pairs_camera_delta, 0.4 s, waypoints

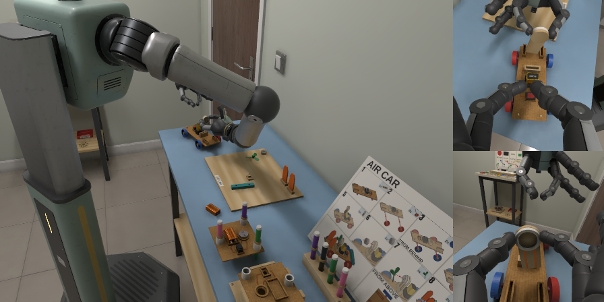R -80 -132 1402, -59 -33 73, 78 -44 43, 27, tips 0 -24 145, 23 85 142, 0 21 146, -23 85 142. L -140 -213 1486, 44 88 -20, -82 29 -50, 3, tips 0 11 145, 23 -101 131, 0 -9 146, -23 -101 131. Base. Camera 743, 2 -86 -52

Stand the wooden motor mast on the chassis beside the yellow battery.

R: position x=-15 y=-2 z=+25 rotation rx=-1.2 ry=-4.6 rz=+10.8 grip=-15 thumb thumb_x=+0 thumb_y=+5 thumb_z=-1 index index_x=+0 index_y=+1 index_z=+0 middle middle_x=+0 middle_y=-5 middle_z=-1 ring ring_x=+0 ring_y=+1 ring_z=+0 | L: position x=+0 y=+0 z=+0 grip=+1 thumb thumb_x=+0 thumb_y=+0 thumb_z=+0 index index_x=+0 index_y=-2 index_z=-2 middle middle_x=+0 middle_y=+0 middle_z=+0 ring ring_x=+0 ring_y=-2 ring_z=-2 | base forward=+0 left=+0 turn_left=+0.0
